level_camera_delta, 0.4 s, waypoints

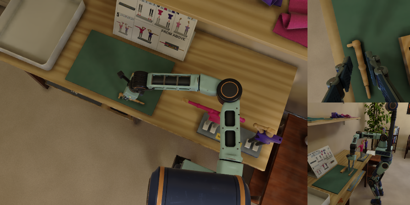R -130 1402 436, -28 95 10, 38 2 92, 30. Base. Camera 1481, 0 96 27, 100 0 0

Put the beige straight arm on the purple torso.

R497538501501502499500 B500500500
